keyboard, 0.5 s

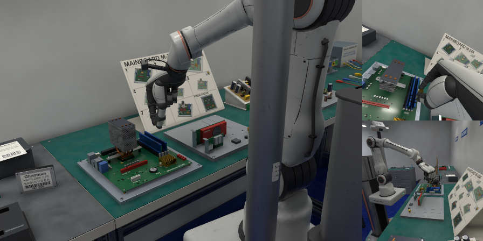R -93 422 1042, -9 99 -7, -43 3 90, 1, tips 21 51 176, 23 83 178, 9 64 89, -14 60 80, -31 59 73. Base. Camera 534, -1 38 93, 100 4 0

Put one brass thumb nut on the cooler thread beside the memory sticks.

> a48 f10 s4 k2 q25 j3 x1
